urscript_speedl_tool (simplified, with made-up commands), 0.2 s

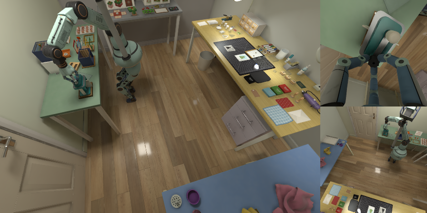R -657 764 687, 0 100 -1, 98 1 21, 22, tips 0 -19 145, 17 9 145, -16 10 146. Base. Camera 1760, 1 86 51, 100 -1 0

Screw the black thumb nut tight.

speedl(in_tool([-0.004, 0.002, -0.001, 0.02, 0.01, 2.23]), a=5)
rq_move(242)
set_thumb([0.000, 0.009, -0.007])
set_index([-0.015, -0.005, -0.009])
set_middle([0.013, -0.010, -0.010])
set_base([0.000, 0.000, 0.00])
